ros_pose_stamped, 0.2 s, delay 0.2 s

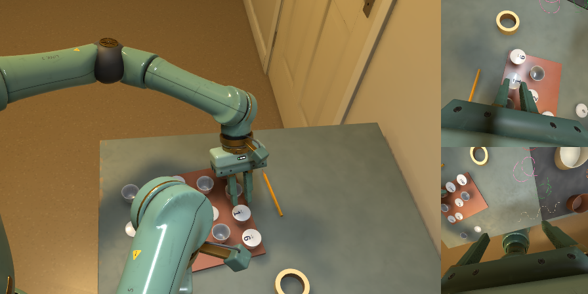R 465 -94 281, 0 0 -100, 0 -100 0, 110. L 620 177 83, 11 -48 -87, -97 -23 0, 22. Camera 463 -356 951, 11 61 -79, 99 -8 8
right_pose: {position: {x: 0.4655, y: -0.0940, z: 0.2806}, orientation: {x: 1.000, y: 0.000, z: -0.001, w: 0.000}}
right_gripper: {position: 0.1100}
left_pose: {position: {x: 0.6198, y: 0.1766, z: 0.0827}, orientation: {x: 0.758, y: -0.601, z: 0.199, w: 0.159}}
left_gripper: {position: 0.0219}

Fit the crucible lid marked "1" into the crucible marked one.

right_pose: {position: {x: 0.4654, y: -0.0936, z: 0.2807}, orientation: {x: 1.000, y: 0.000, z: 0.000, w: 0.000}}
left_pose: {position: {x: 0.6214, y: 0.1716, z: 0.0772}, orientation: {x: 0.758, y: -0.600, z: 0.201, w: 0.159}}
